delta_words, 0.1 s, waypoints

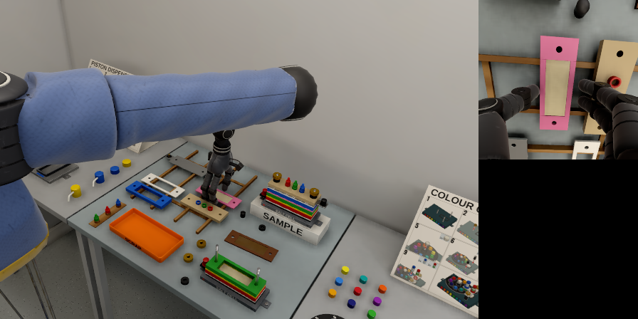R -9 913 1124, -2 100 -1, -53 -2 -85, 62, tips 0 -42 176, 15 42 178, -15 45 179. Base. Camera 948, 4 56 83, 100 -7 0

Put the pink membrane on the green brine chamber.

R down 2 tipaway 1 close 1t500500500i500500500m500499500 B500500500
